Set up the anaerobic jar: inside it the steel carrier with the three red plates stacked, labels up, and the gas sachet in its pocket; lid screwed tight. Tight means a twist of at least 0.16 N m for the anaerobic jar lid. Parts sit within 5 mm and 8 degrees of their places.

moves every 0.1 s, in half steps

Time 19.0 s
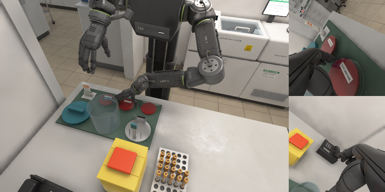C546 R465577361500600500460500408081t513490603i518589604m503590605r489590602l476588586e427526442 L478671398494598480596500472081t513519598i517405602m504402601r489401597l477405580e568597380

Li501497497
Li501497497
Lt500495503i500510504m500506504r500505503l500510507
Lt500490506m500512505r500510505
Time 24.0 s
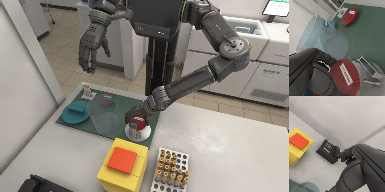C546 R466577361500600500460500408081t513490603i518589604m503590605r489590602l476588586e427526442 L494658359494598481596501472081t512511603i518415606m504416606r489419602l477419589e580577376

L499538504
L500542503e486528502
L500544503499498502500e487528503
L500540503e487528503
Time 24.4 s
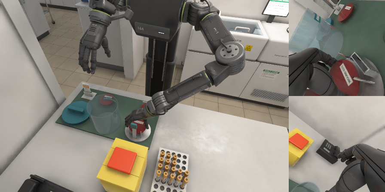C546 R466577361500600500460500408081t513490603i518589604m503590605r489590602l476588586e427526442 L494665359494598481596501472081t512511603i518415606m504416606r489419602l477419589e578582377

L502534504t500486504i499508502m500502500l499500500e487526503
L500520503500500500500t500495502i500502501m500501500l499500500
L500508503t501500500i500499500m500499500r500499500l500499500
Lt500501500i500498499m500498500r500498500l500497499
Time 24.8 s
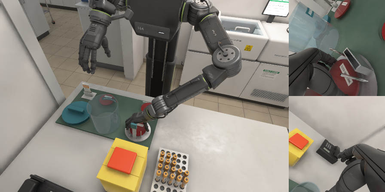C546 R466577361500600500460500408081t513490603i518589604m503590605r489590602l476588586e427526442 L494670359493598481596501473081t513512602i518415605m504415606r489418602l477420590e577585377

Lt500501500i500498499m500498500r500497500
Lt500502499i500497499m500497500r500497500l500497499
Lt500504497i500490496m500493497r500494500l500494497
Lt499508495i500486493m500489495r500487496l500487491
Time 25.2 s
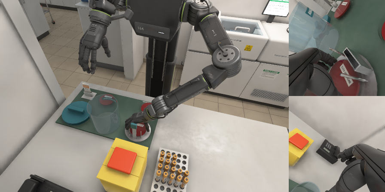C546 R466577361500600500460500408081t513490603i518589604m503590605r489590602l476588586e427526442 L494670359493598481596501473081t513515601i518411604m504411605r489414602l477415588e577585377

Lt500505496i500488493
Lt500502498m499495497r500491495
Lt501500500l499495496
Li500499498r500498499l499497498
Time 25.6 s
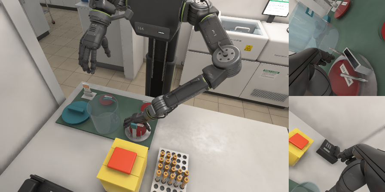C546 R466577361500600500460500408081t513490603i518589604m503590605r489590602l476588586e427526442 L494670359493598481596501473081t513520598i517403600m503402600r489401597l477406581e577585377

Li500499498l499497498
Li500499498l500499499
Lt499500500i500498498
Li500497498
hold
Li501497497
L499498504i501497497
Li500497497
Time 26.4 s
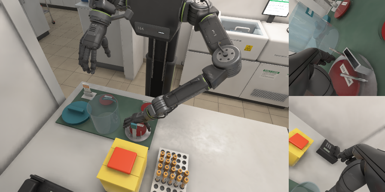C546 R466577361500600500460500408081t513490603i518589604m503590605r489590602l476588586e427526442 L494670359493598481596501473081t512520598i517405602m503402600r489401597l477405581e577585377

Li500497497
Li500497497
Li500497497
Li500497497
Li500497497
L500492503i501497497
L499480504i501497497
